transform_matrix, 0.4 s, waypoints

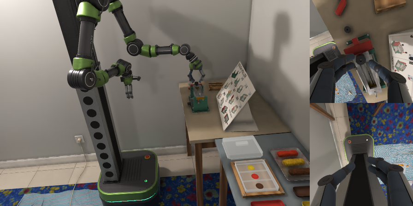R 145 -16 962, -1 -4 -100, 0 -100 4, 28, tips 0 -24 146, 12 22 147, -12 22 147. L 599 119 954, 2 0 -100, 90 -43 1, 31, tips 0 25 145, 12 -24 147, -12 -24 147. Base. Camera 406 -1361 1659, -7 86 -50, 99 1 -12
right matrix: 1.000 -0.004 -0.008 0.145 -0.004 -0.999 -0.037 -0.016 -0.008 0.037 -0.999 0.962; gripper: 0.028; thumb: 0.000 -0.024 0.146; index: 0.012 0.022 0.147; middle: -0.012 0.022 0.147
left matrix: 0.434 0.901 0.015 0.599 0.901 -0.434 -0.001 0.119 0.006 0.014 -1.000 0.954; gripper: 0.031; thumb: 0.000 0.025 0.145; index: 0.012 -0.024 0.147; middle: -0.012 -0.024 0.147
base: 0.000 0.000 0.000

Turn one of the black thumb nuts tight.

right matrix: 1.000 -0.004 -0.008 0.145 -0.005 -0.999 -0.037 -0.016 -0.008 0.037 -0.999 0.962; gripper: 0.029; thumb: 0.000 -0.023 0.146
left matrix: 0.363 0.932 0.013 0.598 0.932 -0.363 -0.005 0.118 0.000 0.014 -1.000 0.942; thumb: 0.000 0.024 0.145; index: 0.012 -0.023 0.147
